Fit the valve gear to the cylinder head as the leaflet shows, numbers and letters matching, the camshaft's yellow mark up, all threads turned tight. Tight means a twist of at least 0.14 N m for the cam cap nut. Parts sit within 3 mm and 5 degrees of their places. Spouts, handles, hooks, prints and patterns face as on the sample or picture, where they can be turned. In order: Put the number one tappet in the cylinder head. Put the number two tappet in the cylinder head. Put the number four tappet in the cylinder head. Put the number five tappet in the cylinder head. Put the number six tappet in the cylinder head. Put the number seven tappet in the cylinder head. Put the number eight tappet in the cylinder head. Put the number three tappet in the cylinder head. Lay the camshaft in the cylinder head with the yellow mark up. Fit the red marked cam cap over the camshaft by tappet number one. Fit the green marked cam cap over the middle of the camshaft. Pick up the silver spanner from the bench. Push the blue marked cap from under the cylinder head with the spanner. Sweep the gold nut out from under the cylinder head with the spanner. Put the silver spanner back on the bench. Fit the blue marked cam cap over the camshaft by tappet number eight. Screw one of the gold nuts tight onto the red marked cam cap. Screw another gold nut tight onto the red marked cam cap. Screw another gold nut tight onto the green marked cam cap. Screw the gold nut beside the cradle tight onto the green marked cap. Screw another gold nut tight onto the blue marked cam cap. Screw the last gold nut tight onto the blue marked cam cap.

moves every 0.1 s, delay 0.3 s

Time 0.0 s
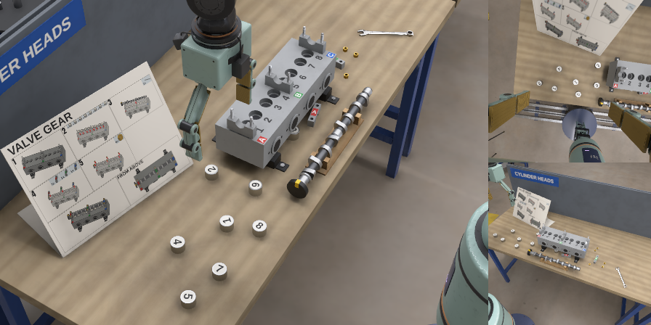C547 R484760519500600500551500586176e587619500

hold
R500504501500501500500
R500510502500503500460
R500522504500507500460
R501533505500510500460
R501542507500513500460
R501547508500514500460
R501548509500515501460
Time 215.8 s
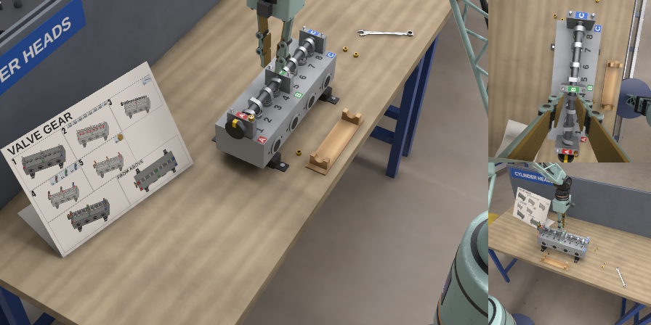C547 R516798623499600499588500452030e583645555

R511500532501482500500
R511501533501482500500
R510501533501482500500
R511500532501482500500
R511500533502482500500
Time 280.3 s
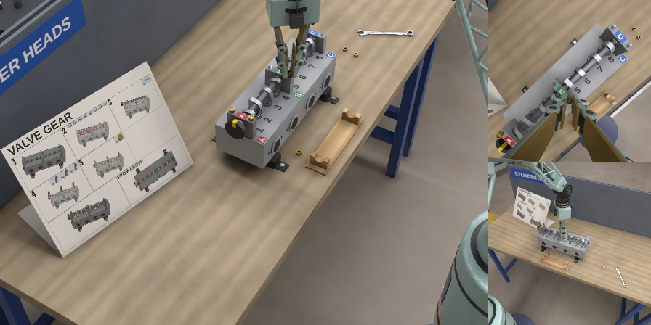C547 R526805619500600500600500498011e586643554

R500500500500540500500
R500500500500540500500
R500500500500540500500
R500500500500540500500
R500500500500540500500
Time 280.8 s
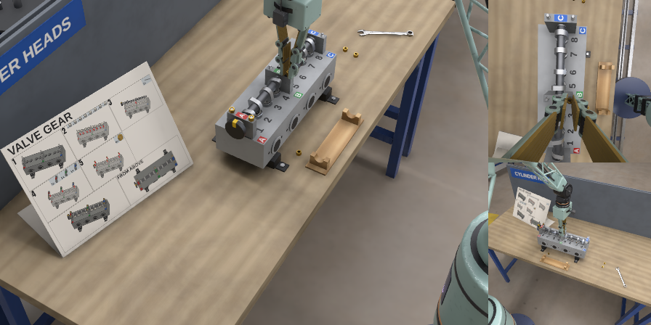C547 R526805619500600500570500429011e586643554

R500500500500540500500
R500500500500540500500
R500500500500540500500
R500500500500541500500
R500500500500539500500
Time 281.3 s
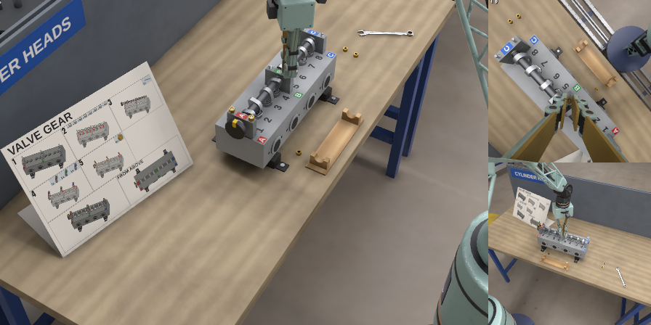C547 R526805619500600500501500400011e586643554

R500500500500526500500
hold
R500500500500502500500
hold
hold
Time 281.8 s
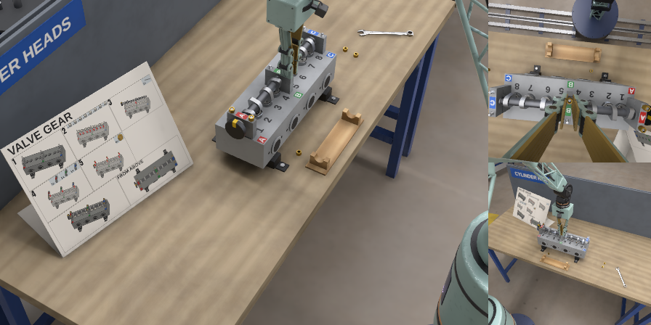C547 R526805619500600500443500418011e586643554

R500500500500497500510
R500500500500491500508
R500500500500479500500
R500500500500467500500
R500500500500461500500
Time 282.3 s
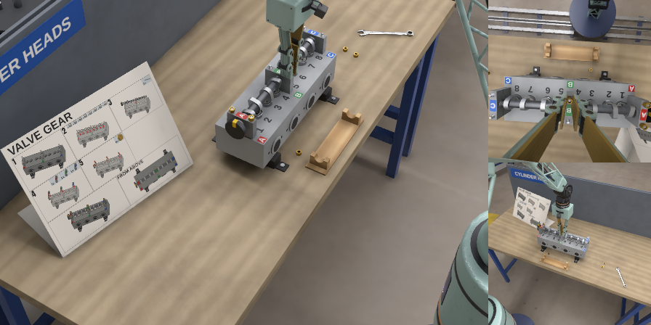C547 R526805619500600500445500416011e586643554

R500500500500460500500
R500500500500460500500
R500500500500460500500
R500500500500460500500
R500500500500460500500
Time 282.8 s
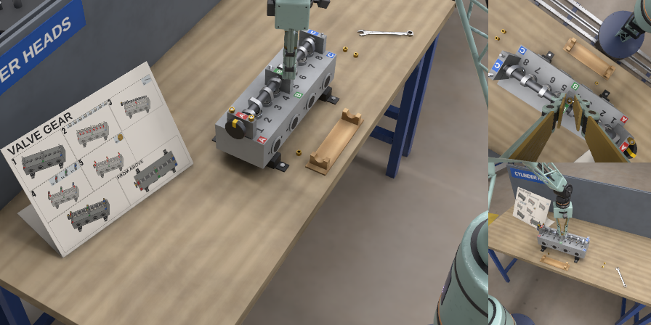C547 R526805619500600500507500400020e586643554

R500500500500460500500
R500500500500461500500
R500500500500461500500
R500500500500460500500
R500500500500460500500
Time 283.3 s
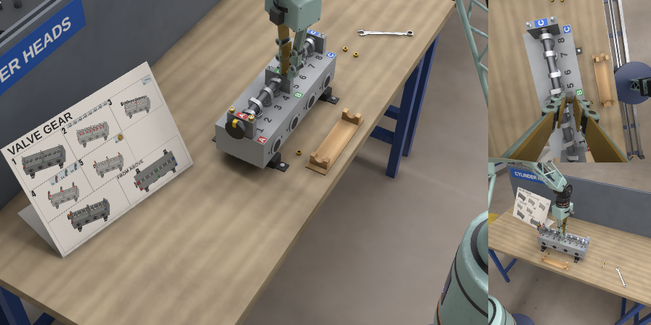C547 R526805619500600500575500433020e586643554

R500499500500461500500
R500500500500461500500
R500500500500460500500
R500500500500460500500
R500500500500461500500
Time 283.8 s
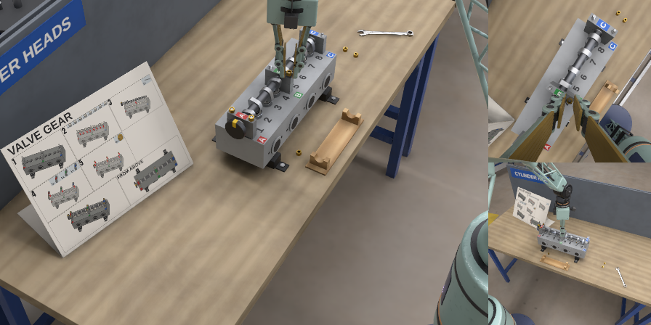C547 R526804619500600500600500503020e586643553

R500500500500460500500
R500500500500460500500
R500500500500460500500
R500500500500460500500
R500500500500461500500
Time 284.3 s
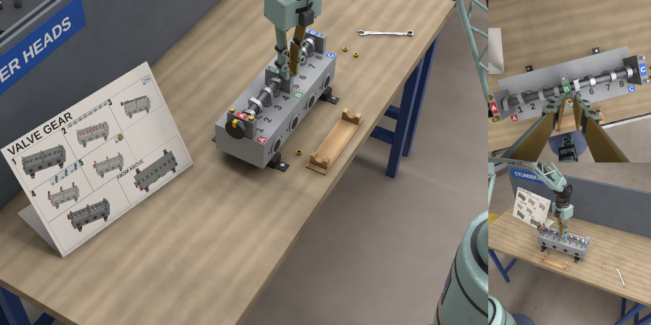C547 R526805619500600500570500572020e587643554

R500499500500461500500
R500500500500460500500
R500500500500460500500
R500500500500461500500
R500500500500460500500
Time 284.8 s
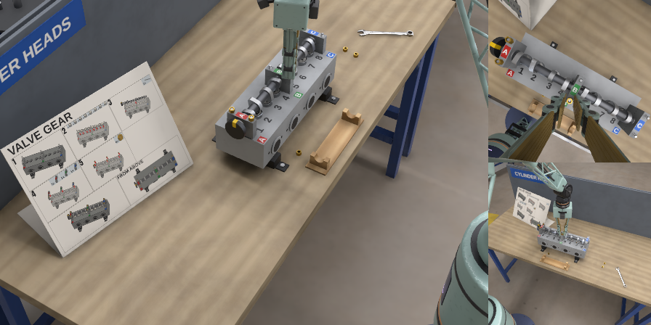C547 R526804619500600500501500600020e587643554

R500500500500460500500
R500500500500460500500
R500500500500460500500
R500500500500461500500
R500500500500461500500
